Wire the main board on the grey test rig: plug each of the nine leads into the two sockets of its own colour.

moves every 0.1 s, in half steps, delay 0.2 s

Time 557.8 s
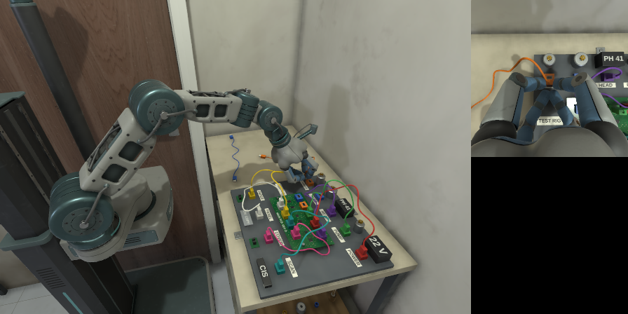C534 R552624407549587509453535419012t500480657i520500656m500511653r489500653e460546370

Ri492500497
Rm500499500r501500500
hold
hold
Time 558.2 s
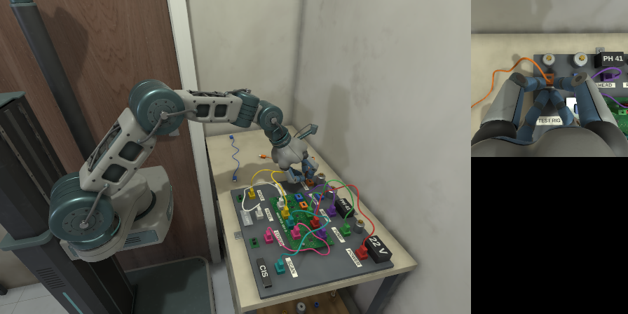C534 R552624407549587509453535419014t500480657i521500657m500513654r487500654e460546370

R508504502502498499500
R517508505
R520510503502498499500
R518510503
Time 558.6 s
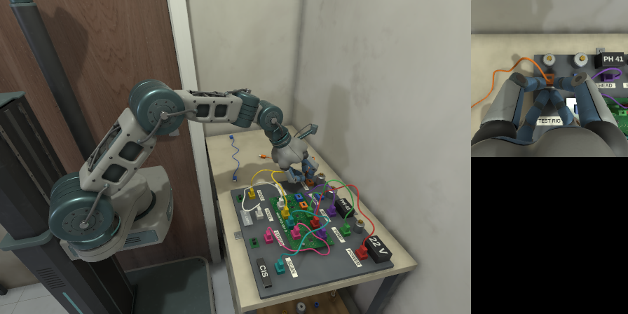C534 R554625408549586511454536419014t500480657i521500657m500512654r488500654e461546370

R510508501501498498500
R506506502
R502506501
R500506500
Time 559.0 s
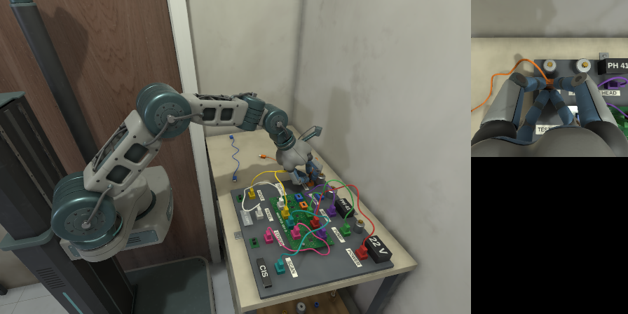C534 R557627408550586512455537418014t500480657i521500657m500512654r488500654e463548370

R500508500
R500506500
R500506500
R500506500
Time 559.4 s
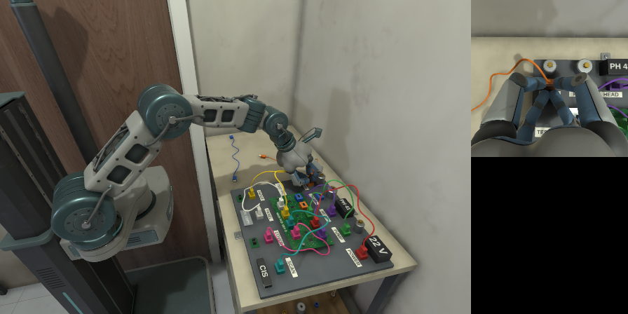C534 R557628408550586512456537418014t500480657i521500657m500512654r488500654e464548370

hold
Rt500506498i490500496m500498499r502500499
Rt500508497i488500495m500496498r504500498
Rt500509496i486500494m500495497r505500497
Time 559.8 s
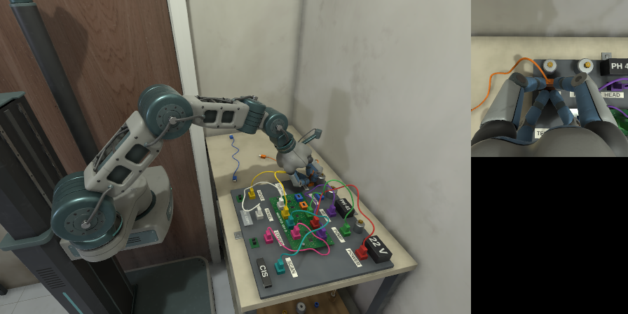C534 R557629408550586512456537418013t500480657i521500657m500512654r488500654e464549370

Rt500510495i485500493m500493496r507500496
R500504500t500512495i482500491m500491495r509500495
R498508499t500512495i481500491m500491495r509500495
hold
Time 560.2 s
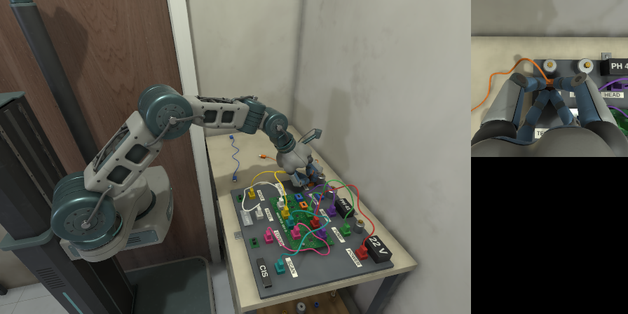C534 R557629408550586512456537418010t500481657i520500657m500510653r490500653e464549370

hold
R500508500t500512494
hold
hold
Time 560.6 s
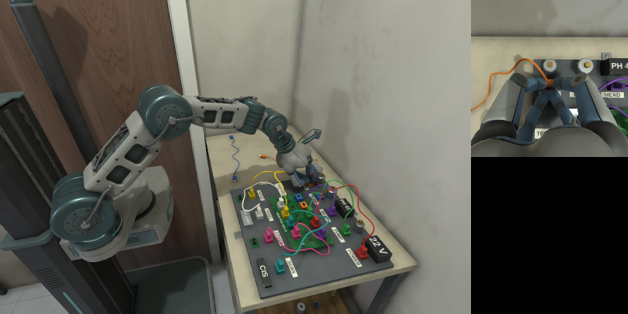C534 R557629408550586512456537418010t500481657i520500657m500510653r490500653e463549370

R498506501499504502500t500513494i479500489m500490494r510500494
R495506503499510502500t500514493i478500488m500488493r512500493
R493506502499512502500i477500488
R493506502499512502500
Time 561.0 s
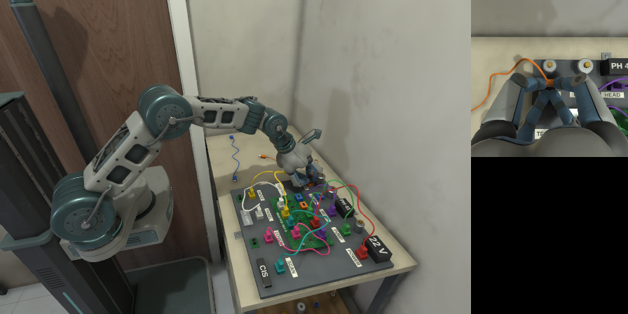C534 R557629408551586511454537419010t500481657i520500657m500510653r490500653e463549371

R493506502499510502500
R495508503499508502500
R496508501i477500487m500488492
R496508501499502502500
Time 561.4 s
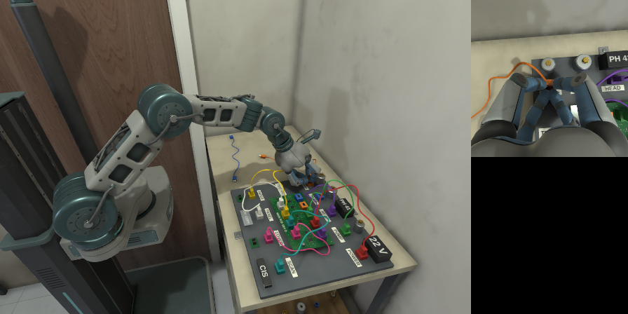C534 R556629409551586507448537423009t500481656i520500657m500509653r490500653e463549372

hold
hold
R497508497499494502500
R495508495499486502500
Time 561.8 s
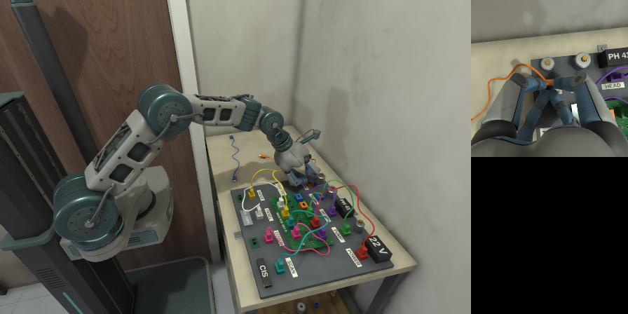C534 R556629409552585506447538424009t500481656i520500657m500509652r490500653e463549373

R497508497499484502500
R496510499499488502500
R498510501499496504500
R495508503499504504500
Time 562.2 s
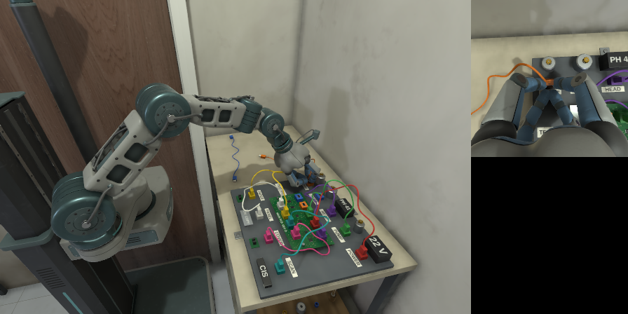C534 R556629408551585511454538420009t500481656i520500657m500509652r490500653e462548371

R497510503499510502500
R496510501499510502500
R496510499499502504500
R496510499499494504500
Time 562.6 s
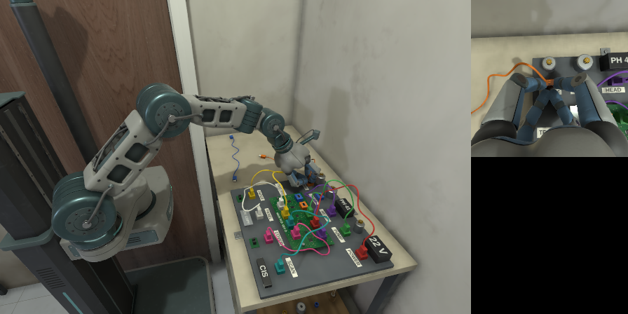C534 R556629408552585509450538422009t500481656i520500657m500509652r490500653e463548372

hold
hold
Ri477501487
Ri477501487
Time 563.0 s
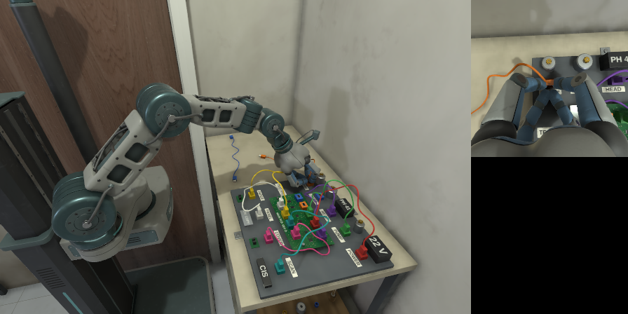C534 R555629408551585509452538421009t500481656i520500657m500509652r490500653e463548371

Ri477501487
R498510501t500518491i470501482m500483488r518500488
R498512501t500519490i469501480m500481487r519500487
R498514501i469501480
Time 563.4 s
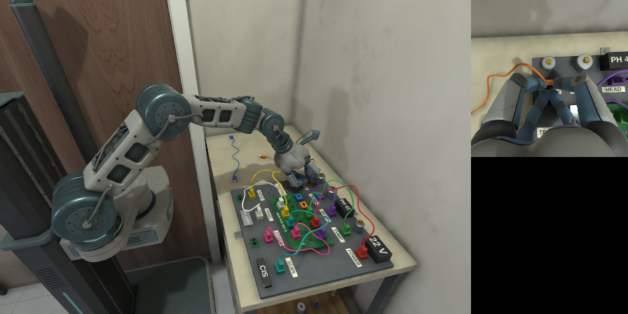C534 R556629408551585509452538421008t500482656i520500657m500509652r491500652e463548371

R496516501i469501480r519500487
R496518501i469501481
R496520501i469501481
Ri469502481
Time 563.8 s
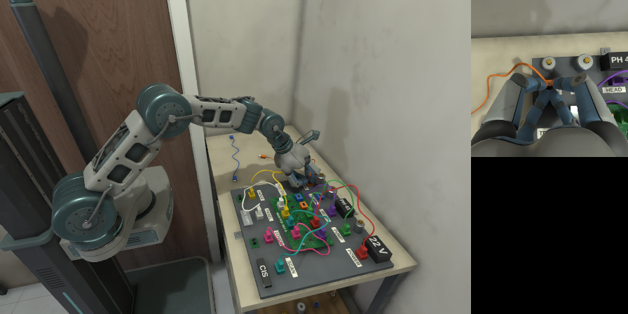C534 R556630408551585509452538421008t500482656i520500657m500509652r491500652e463548371

Ri469502481
R497514503i469502481
Ri469502481
Ri469502480
R498512501499498504500t500518490i470502481r518500487
R498508501499492504500t500517491i471502482m500483488r517500488e499508496
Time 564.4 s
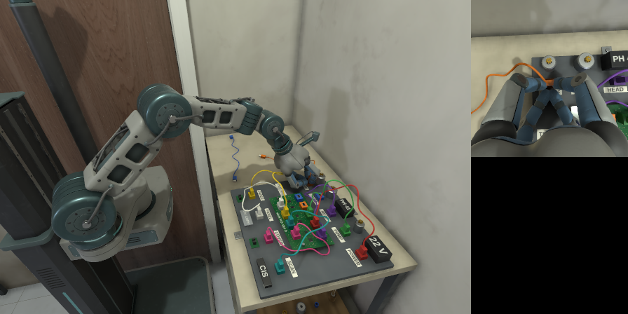C534 R556631408552585509451538421008t500482656i520500657m500509652r491500652e463549371

R498504499499486504500t500516491i472502483m500484489r516500489
R498502499499486502500t500516492i472502484m500485490r515500490
R498500501i473502484
R497498503499508502500t500516492i473502484
